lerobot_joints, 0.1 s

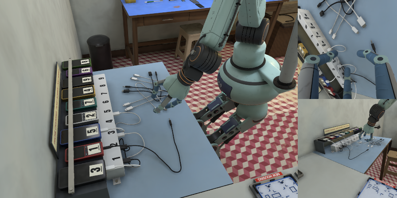R joints -40 23 103 -53 47 -39, 471 246 106, 46 -26 -85, -32 84 -43, 56, tips 0 -36 147, 31 18 147, -31 18 146. Torso joints 203. Base. Camera 659 833 672, -18 -73 -66, -97 24 0
{"j1.pos": -40.0, "j2.pos": 22.8, "j3.pos": 102.5, "j4.pos": -52.9, "j5.pos": 47.4, "j6.pos": -39.1, "grip.pos": 39, "thumb_x.pos": 0.0, "thumb_y.pos": -35.9, "thumb_z.pos": 147.1, "index_x.pos": 31.2, "index_y.pos": 18.0, "index_z.pos": 146.8, "middle_x.pos": -31.0, "middle_y.pos": 17.9, "middle_z.pos": 146.5, "t1.pos": 203.3, "forward.pos": 0.0, "left.pos": 0.0, "turn_left.pos": 0.0}

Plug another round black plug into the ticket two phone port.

{"j1.pos": -37.2, "j2.pos": 24.3, "j3.pos": 98.1, "j4.pos": -33.4, "j5.pos": 47.4, "j6.pos": -43.0, "grip.pos": 39, "thumb_x.pos": 0.0, "thumb_y.pos": -36.0, "thumb_z.pos": 147.0, "index_x.pos": 31.5, "index_y.pos": 17.7, "index_z.pos": 146.7, "middle_x.pos": -31.7, "middle_y.pos": 18.5, "middle_z.pos": 146.4, "t1.pos": 203.3, "forward.pos": 0.2, "left.pos": 0.0, "turn_left.pos": 0.0}
